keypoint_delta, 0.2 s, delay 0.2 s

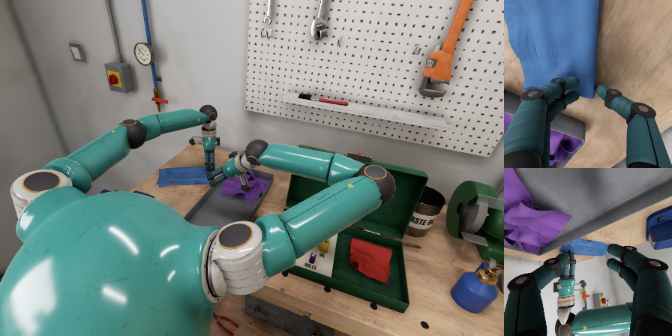R -77 536 745, -48 73 48, -77 -9 -64, 54, tips 0 -36 145, 12 35 147, -12 35 147. L -147 636 970, 2 100 -4, -6 4 100, 24, tips 0 21 145, 12 -20 147, -12 -20 147. Base. Camera 665, 3 55 83, 100 -5 0

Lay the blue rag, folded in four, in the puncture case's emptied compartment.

R500500500504500503497499497t500500500i500500500 L499507500t500500500i500500500m500500500 B500500500
